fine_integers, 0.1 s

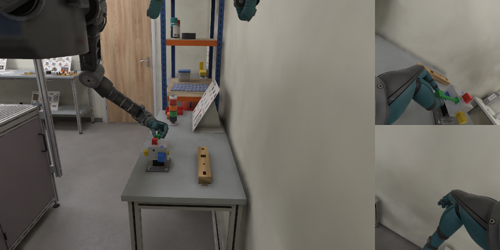R 438 -411 588, 0 0 -100, 100 0 0, 96, tips 15 -12 123, 21 106 124, 4 106 125, -13 107 122. L 269 350 93, 0 -97 -25, -100 0 0, 6, tips 15 -31 124, 15 -61 126, 6 -44 63, -10 -42 56. Base. Camera 432 -763 557, -2 94 -34, 100 3 1
43775,-41076,58823,-22207,-22215,-8,9600,1494,-1202,12307,2112,10563,12424,394,10632,12533,-1255,10667,12163,26939,35014,9333,13981,-13871,10776,617,1497,-3144,12438,1540,-6095,12552,646,-4427,6282,-983,-4229,5625,0,0,0

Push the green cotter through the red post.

43777,-41077,58807,-22207,-22211,-14,9600,1492,-1200,12307,2112,10562,12425,393,10631,12533,-1256,10666,12164,26959,34214,9333,13976,-13876,10775,0,1686,-4725,11952,1843,-4640,12072,637,-4428,6272,-981,-4234,5621,0,11,0
